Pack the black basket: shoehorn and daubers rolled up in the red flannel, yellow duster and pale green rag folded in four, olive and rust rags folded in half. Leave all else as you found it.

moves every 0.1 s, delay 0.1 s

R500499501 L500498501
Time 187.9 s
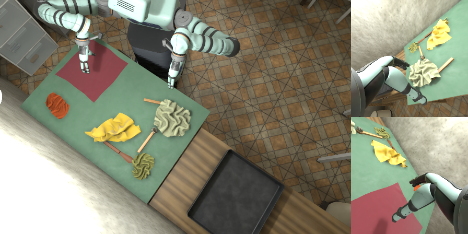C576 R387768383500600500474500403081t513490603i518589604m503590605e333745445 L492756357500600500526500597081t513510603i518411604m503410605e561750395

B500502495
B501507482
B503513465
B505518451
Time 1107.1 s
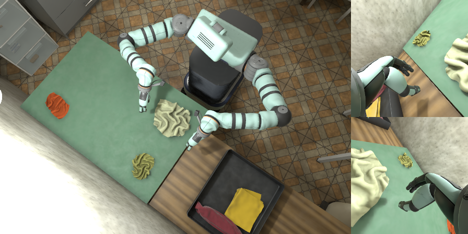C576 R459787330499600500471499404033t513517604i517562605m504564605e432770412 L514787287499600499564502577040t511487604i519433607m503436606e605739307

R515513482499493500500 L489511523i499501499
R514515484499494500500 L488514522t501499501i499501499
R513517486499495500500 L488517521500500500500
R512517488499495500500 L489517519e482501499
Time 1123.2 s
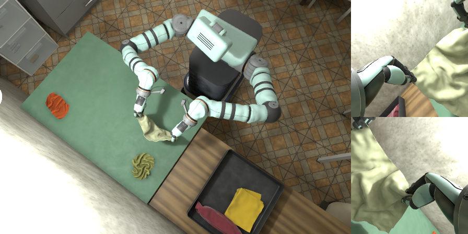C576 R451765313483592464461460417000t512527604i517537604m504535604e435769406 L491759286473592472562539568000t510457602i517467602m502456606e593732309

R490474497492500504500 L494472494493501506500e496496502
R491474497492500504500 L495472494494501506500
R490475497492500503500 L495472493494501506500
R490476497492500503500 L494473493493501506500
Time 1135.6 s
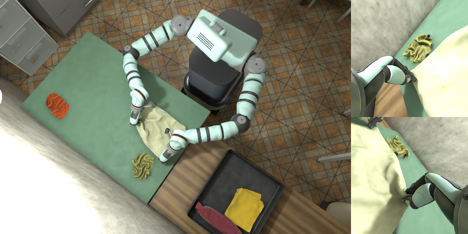C576 R442808314498600495454495411000t512527604i517536603m504535604e435784407 L479808267496600494564507576000t510456602i517467602m502457606e570762304

R499502498503503499500
R500502499502503499500
R500501500501502499500
hold
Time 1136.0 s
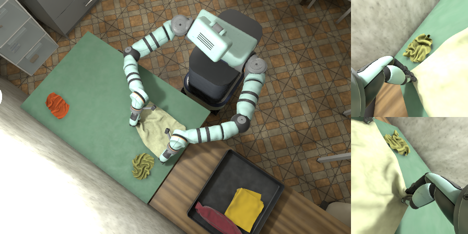C576 R442810313499600499450499413000t512527604i517536603m504535604e436784405 L479808267495600494564507576000t510456602i517467602m502457606e570762304

hold
hold
R501499501500501500500t504529486i497484490m501494495
R501499500501502500500t502516494i500499498m500505499
R500498499t501500500i500514502m500520503
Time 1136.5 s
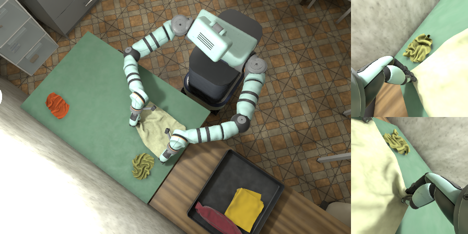C576 R442810313500600500449500414000t512527604i518537603m504536604e437784404 L479808267496600494564507576000t510456602i517467602m502457606e570762304

R498498497502501499500t500493501i500518502m500521502
R497498496503500498500t500490502i499520501m500518501
R497498496504500497500t500492501i500512500m500514500
R497498496504500497500t500497500i500507500m500510500
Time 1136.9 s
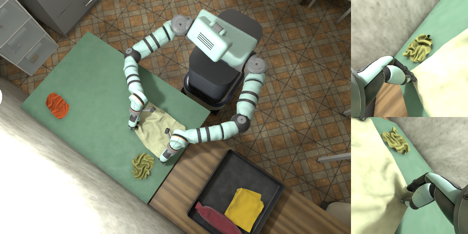C576 R441810312502600504449504414021t513522605i518555605m503556605e438782401 L479808267495600494564507576000t510456602i517467602m502457606e570762304

R497498495504500498500
R496498494504500498500i500500501
R496498494504500498500t500503500i500501500m500504501
R495499494t501510498i500495499m500499500
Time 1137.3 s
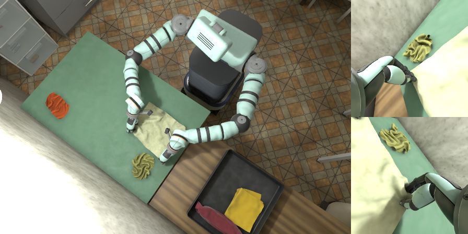C576 R439809309506599510449512415027t513521604i518558605m504562604e441780397 L479808267495600494564507576000t510456602i517467602m502457606e570762304

R495499494t502519495i500491497m500495499
R496499494500500500500t502522492i499487496m500493499
R495498494t501515494i499491497
R495498494t500503500i500498500
